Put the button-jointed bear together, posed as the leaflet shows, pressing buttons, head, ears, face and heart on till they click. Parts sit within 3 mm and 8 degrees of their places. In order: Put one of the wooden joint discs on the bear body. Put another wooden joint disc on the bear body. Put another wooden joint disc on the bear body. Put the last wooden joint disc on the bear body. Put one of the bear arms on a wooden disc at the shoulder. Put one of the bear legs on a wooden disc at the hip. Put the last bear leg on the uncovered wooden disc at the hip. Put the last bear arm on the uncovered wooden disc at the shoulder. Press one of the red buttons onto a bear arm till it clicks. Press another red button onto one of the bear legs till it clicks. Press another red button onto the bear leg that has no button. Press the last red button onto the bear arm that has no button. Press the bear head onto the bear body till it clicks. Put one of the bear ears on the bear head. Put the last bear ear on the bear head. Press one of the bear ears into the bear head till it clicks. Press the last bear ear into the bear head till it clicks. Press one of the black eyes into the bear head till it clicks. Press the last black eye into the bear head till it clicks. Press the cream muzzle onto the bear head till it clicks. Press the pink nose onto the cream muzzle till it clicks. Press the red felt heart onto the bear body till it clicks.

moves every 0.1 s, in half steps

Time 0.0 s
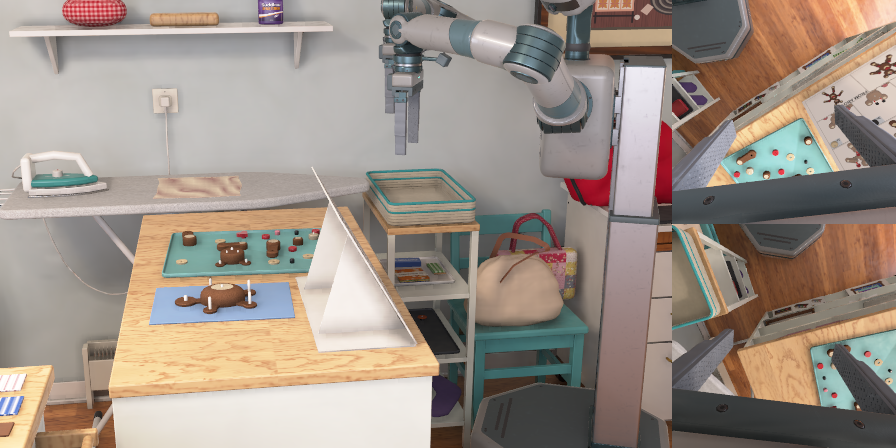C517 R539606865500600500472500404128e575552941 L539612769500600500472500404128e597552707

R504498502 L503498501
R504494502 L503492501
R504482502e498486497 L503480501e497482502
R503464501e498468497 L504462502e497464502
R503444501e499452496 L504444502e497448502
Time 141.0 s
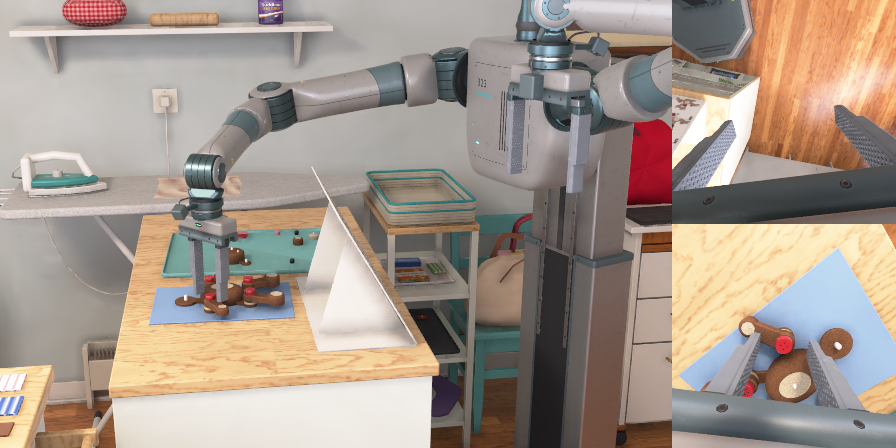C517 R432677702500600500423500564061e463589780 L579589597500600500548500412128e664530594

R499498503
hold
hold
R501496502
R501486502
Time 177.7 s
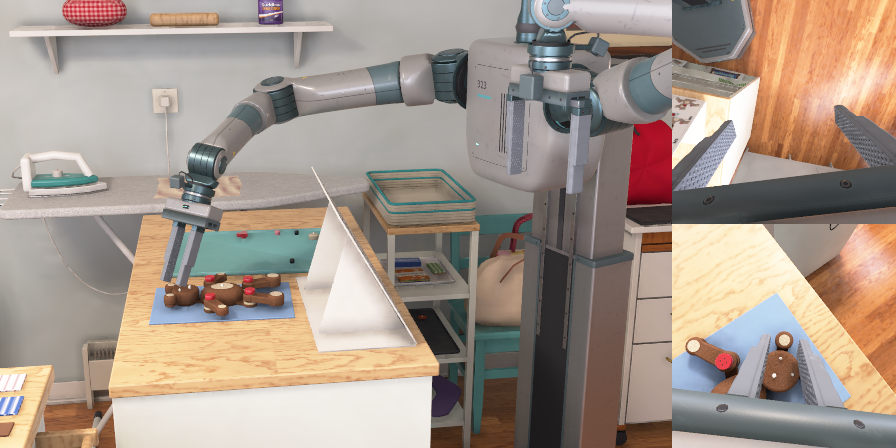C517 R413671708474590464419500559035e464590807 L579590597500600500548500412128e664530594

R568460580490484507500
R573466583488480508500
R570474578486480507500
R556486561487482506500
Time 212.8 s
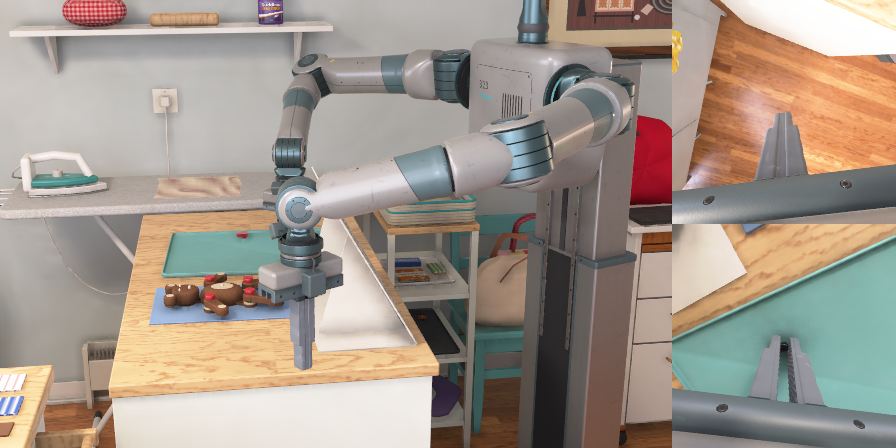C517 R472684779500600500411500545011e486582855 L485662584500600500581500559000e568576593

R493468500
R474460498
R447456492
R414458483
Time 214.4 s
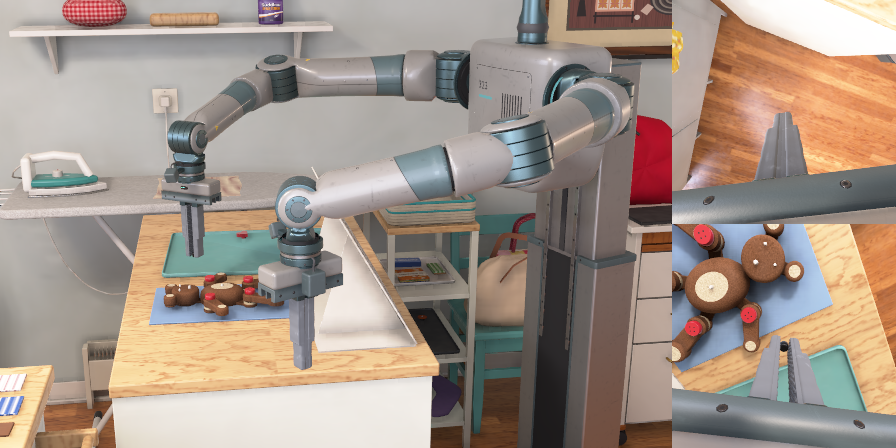C517 R418668739501600500411501546011e465577806 L485661584500600500581500559000e568575593

R477506366
R489514370
R498520390
R503524418
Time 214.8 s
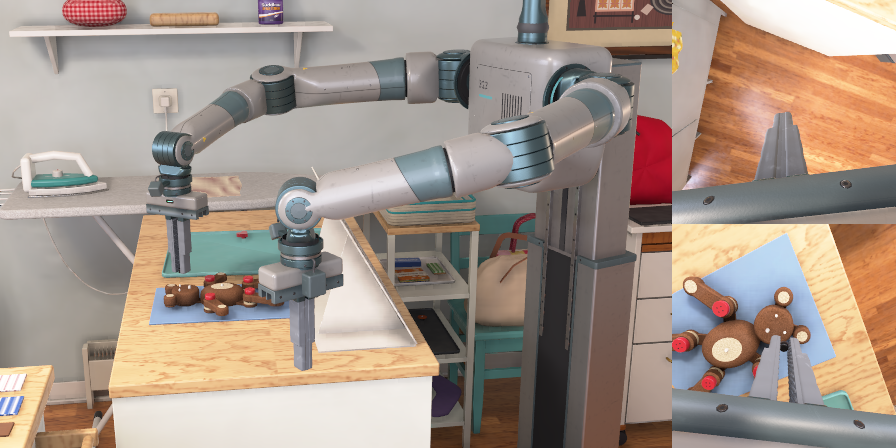C517 R415670717501600500411500545011e464581783 L485662584500600500581500559000e568576593

R506522452
R505516479
R504506495
hold
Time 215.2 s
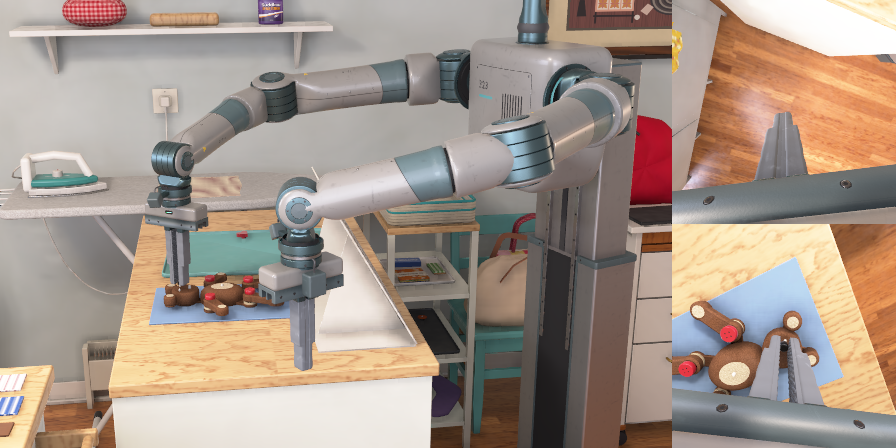C517 R415673710500600500411500546011e465583777 L485662584500600500581500559000e568575593

hold
hold
R500504500
R498508501
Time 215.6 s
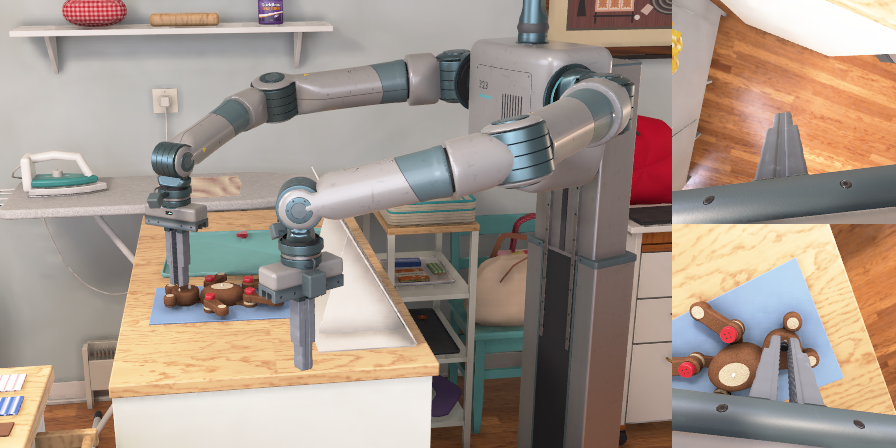C517 R415673710500600500411500545011e465583777 L485662584500600500581500559000e568575593

R499514503
R499516503
R502518503
R502520503
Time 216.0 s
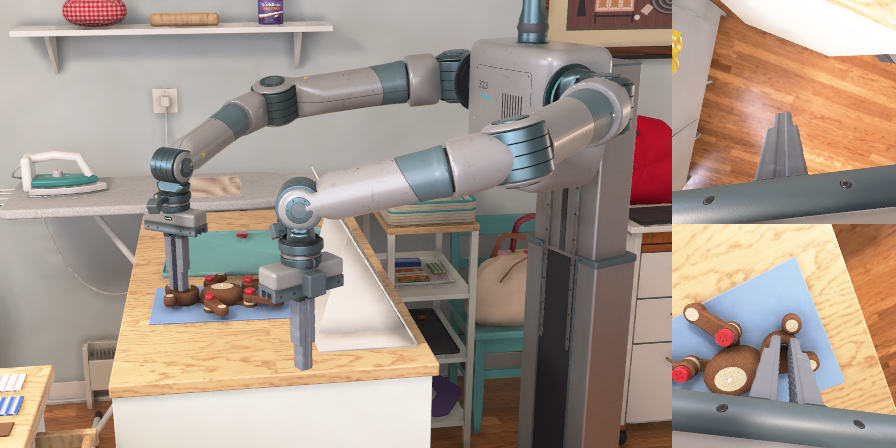C517 R415676710500600500411500545011e465585776 L485662584500600500581500559000e568576593

R504520502
R504522502
R502524503
R504520502
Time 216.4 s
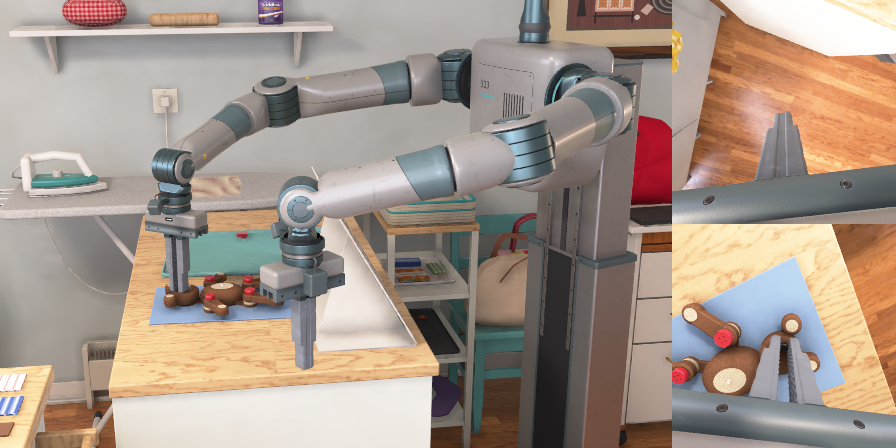C517 R415676710499600500411499546011e465586775 L485661584500600500581500559000e568576593

R504510502
R504498502
R504492502
R504488502
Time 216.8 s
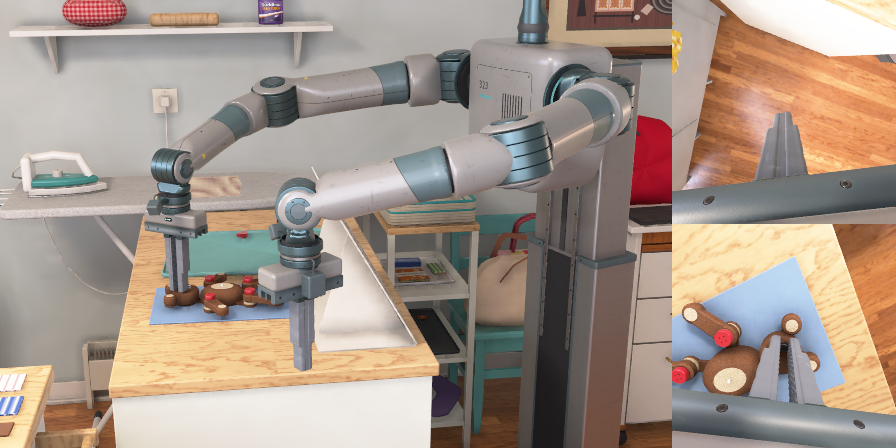C517 R415676710500600500411500545011e465585776 L485662584500600500581500559000e568576593

hold
hold
hold
hold
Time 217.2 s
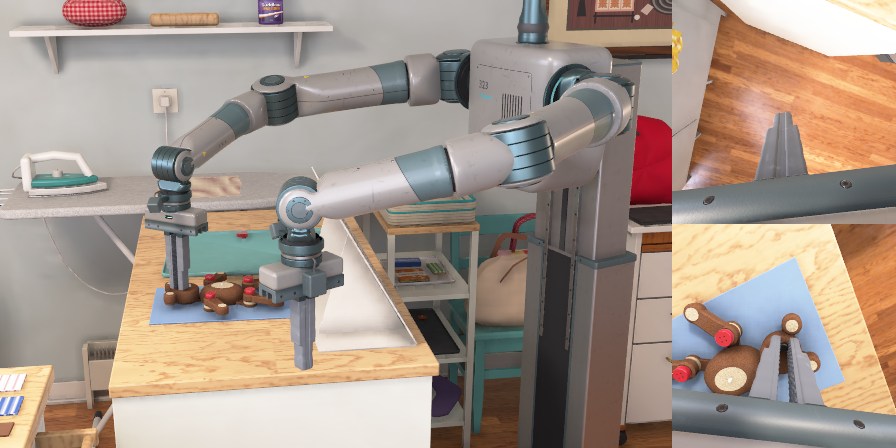C517 R415675710500600500411500545011e465585776 L485661584500600500581500559000e569575593

R501498502
hold
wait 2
R504500502
R502504503
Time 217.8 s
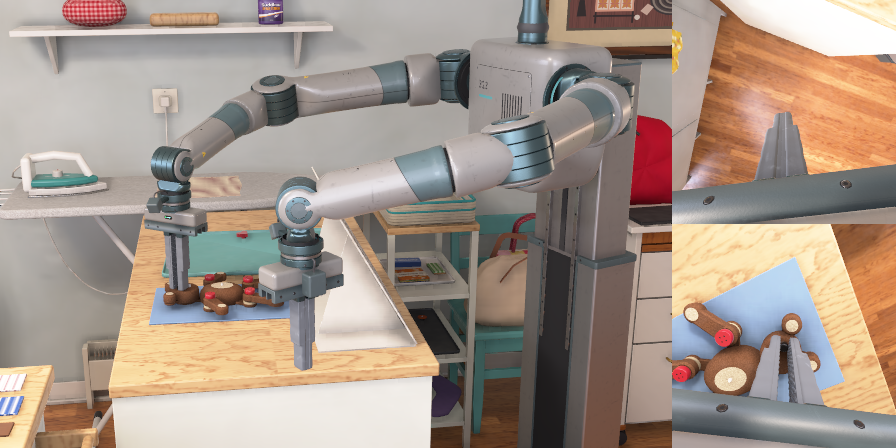C517 R415675710500600500411500545011e465585776 L485662584500600500581500559000e568575593

hold
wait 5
R504496502
hold
hold
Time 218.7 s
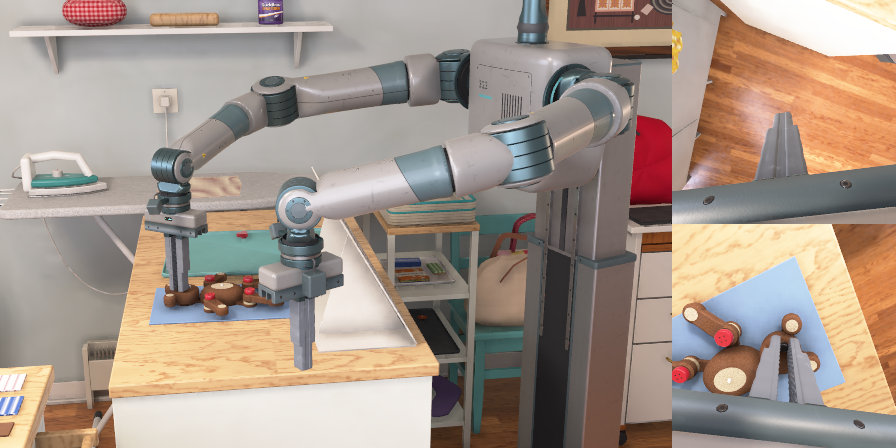C517 R415676710500600500411500545011e465585776 L485662584500600500581500559000e568575593

hold
R504498502500502500513
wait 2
R502498503
R502492503
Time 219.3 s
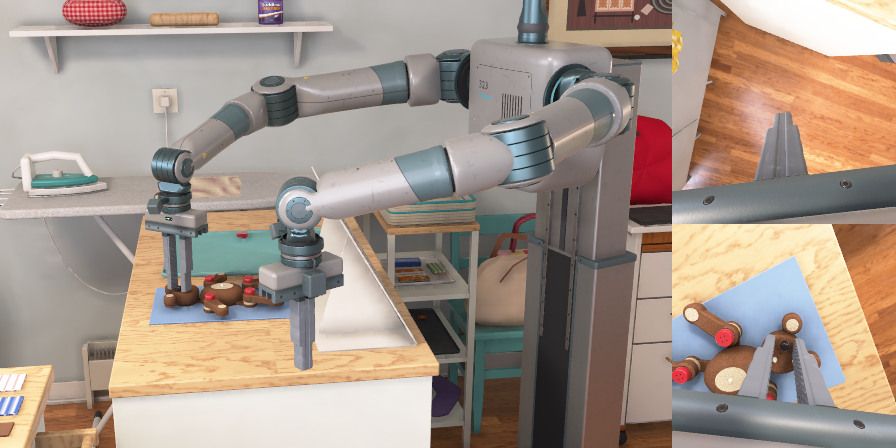C517 R415676710500600500411500546024e465585776 L485662584500600500581500559000e568575593

R502480503
R508466512
R516458530
R529460560
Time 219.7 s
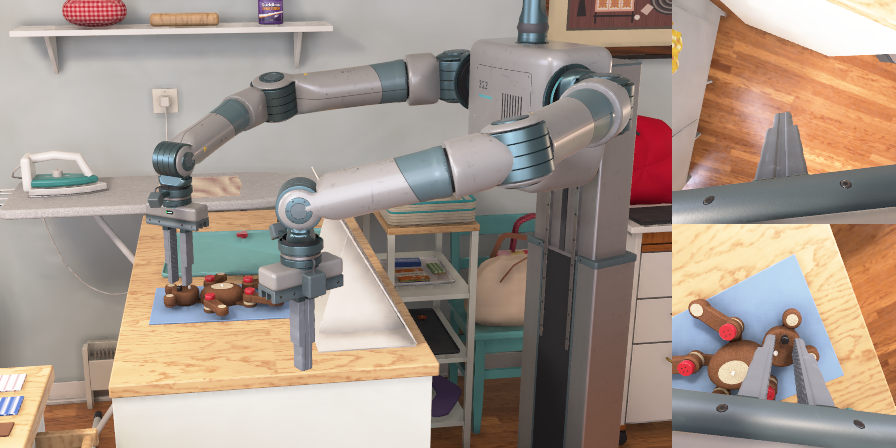C517 R416672712500600500411500546024e464582780 L485662584500600500581500559000e568575593

R543464592
R554472616e502472631
R559478627499498498500e508470634
R561484630e518478637
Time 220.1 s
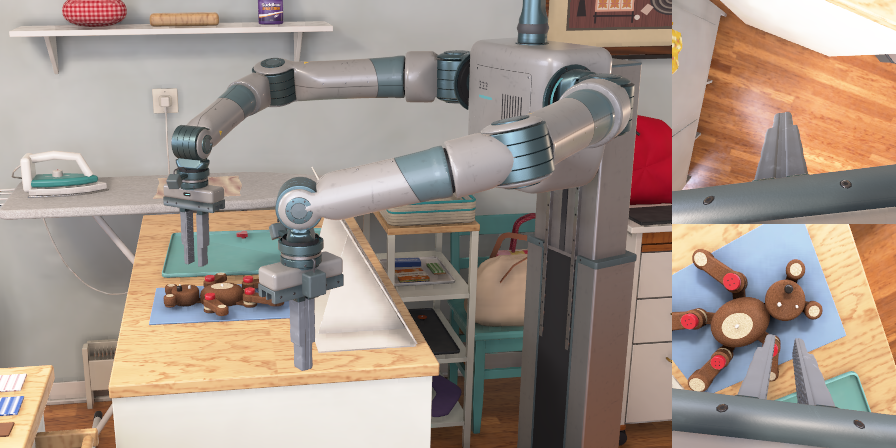C517 R423667729499600500411499546024e464577801 L485662584500600500581500559000e568576593

R563488629e524482633
R564492631
R562492632
R562494632
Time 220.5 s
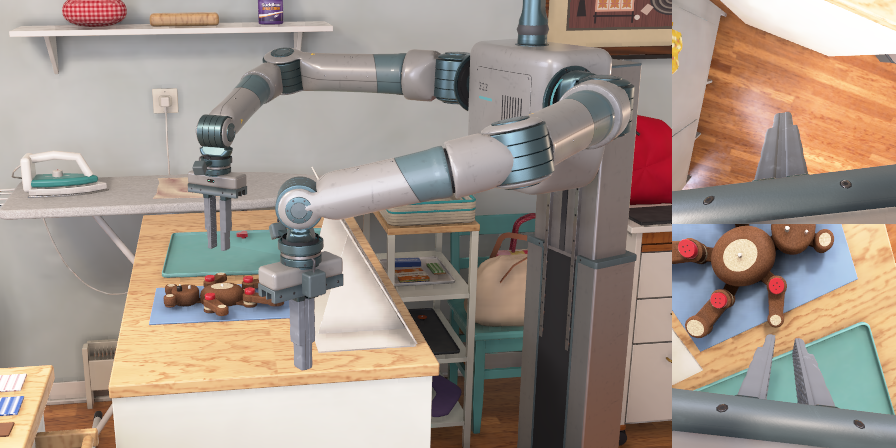C517 R433665750499600499411499545024e470574825 L485662584500600500581500559000e568576593

R562496632
R562498632
R564500631
R563502629e571500609
